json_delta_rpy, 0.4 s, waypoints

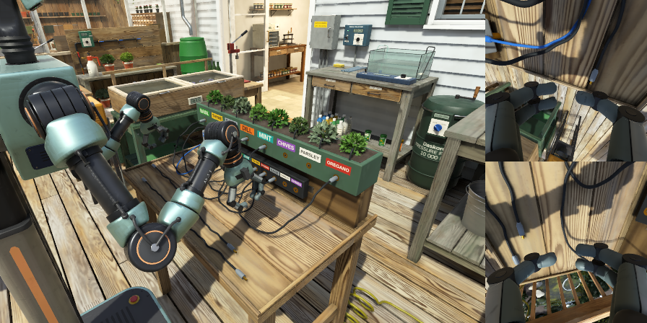R 452 -377 130, 25 -18 -95, 97 4 25, 25, tips 0 -22 129, 12 20 131, -12 20 131. L 453 261 111, 29 18 -94, -94 -11 -31, 24, tips 0 21 129, 12 -20 130, -12 -20 131. Base. Camera 6 -895 629, 56 69 -47, 77 -64 -3

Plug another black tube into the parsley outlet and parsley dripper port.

{"right": {"position": {"x": -82.3, "y": 3.2, "z": -83.7}, "rotation": {"roll": -0.8, "pitch": 10.6, "yaw": -3.3}, "grip": 0.19, "thumb": {"thumb_x": 0.0, "thumb_y": 0.1, "thumb_z": 0.0}, "index": {"index_x": 0.0, "index_y": 0.7, "index_z": 0.1}, "middle": {"middle_x": 0.0, "middle_y": 0.6, "middle_z": 0.0}}, "left": {"position": {"x": -37.7, "y": 3.6, "z": -62.3}, "rotation": {"roll": 1.8, "pitch": 10.3, "yaw": 0.3}, "thumb": {"thumb_x": 0.0, "thumb_y": 0.4, "thumb_z": -0.2}, "index": {"index_x": 0.0, "index_y": 0.3, "index_z": -0.1}, "middle": {"middle_x": 0.0, "middle_y": -0.1, "middle_z": 0.4}}, "base": {"forward": 0.0, "left": 0.1, "turn_left": 0.0}}
